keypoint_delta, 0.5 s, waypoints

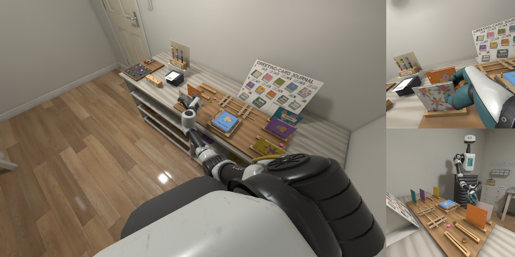R -17 600 645, -36 52 77, 81 -23 53, 16, tips 15 33 123, 23 64 125, 7 64 124, -10 40 65, -22 39 59. Base. Head -25 55. Camera 733, 0 82 57, 100 0 0

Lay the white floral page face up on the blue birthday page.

R493503500496501497504498502t499496502i500500501m500501501r500500500l500500500 B500500500
